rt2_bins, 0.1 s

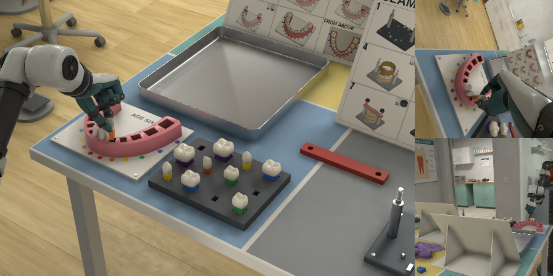R 497 -333 87, 9 -33 -94, 96 29 -1, 2, tips 15 35 124, 16 59 125, 7 45 63, -10 42 56, -22 42 51. Base. Camera -440 -964 884, 73 32 -60, 39 -92 -2

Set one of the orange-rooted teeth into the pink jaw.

0 128 128 127 128 128 128 255 128 128 128 128 128 128 128 128 128 128 128 128 128 128 128 128 128 128
